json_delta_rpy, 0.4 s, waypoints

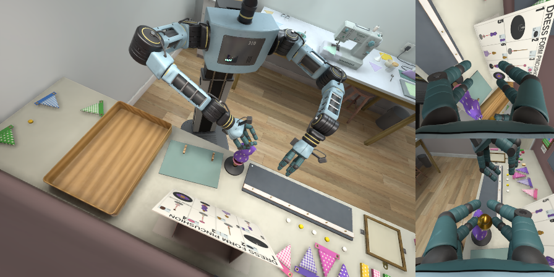R 527 -8 305, 33 78 -52, 92 -39 0, 9, tips 19 -14 129, 19 11 128, -19 20 131, -19 -19 131. L 645 117 282, 43 -47 -77, 47 -61 64, 44, tips 18 30 131, 19 -31 131, -19 -30 131, -19 30 131. Base. Camera 865 -350 937, -49 21 -85, 14 98 16

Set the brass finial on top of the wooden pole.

{"right": {"position": {"x": -10.6, "y": 23.8, "z": 1.3}, "rotation": {"roll": 0.1, "pitch": 0.0, "yaw": 2.2}, "index": {"index_x": 0.0, "index_y": 0.4, "index_z": -0.1}, "middle": {"middle_x": 0.0, "middle_y": -9.8, "middle_z": -3.0}, "ring": {"ring_x": 0.0, "ring_y": 9.5, "ring_z": -2.9}}, "left": {"position": {"x": 0.0, "y": 0.2, "z": 0.0}, "rotation": {"roll": -0.1, "pitch": 0.0, "yaw": 0.0}, "index": {"index_x": 0.0, "index_y": -0.1, "index_z": -0.1}, "middle": {"middle_x": 0.0, "middle_y": -0.1, "middle_z": -0.1}, "ring": {"ring_x": 0.0, "ring_y": 0.4, "ring_z": -0.1}}, "base": {"forward": -0.1, "left": -0.1, "turn_left": 0.0}}
